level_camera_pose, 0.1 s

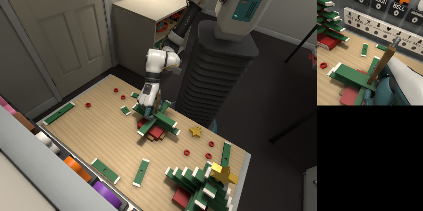R 45 525 389, 33 93 -15, -53 5 -85, 23, tips 17 21 107, 17 73 107, 7 44 67, -10 41 59, -22 40 53. Base. Camera 637, 8 77 64, 99 -11 0
R511631347533593485447505415023t500500500i500500500m500500500r500500500l500500500 B500500500

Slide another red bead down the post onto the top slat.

R511631347533593485447505415022t500500499i499500500m500500506r500500505l500499503
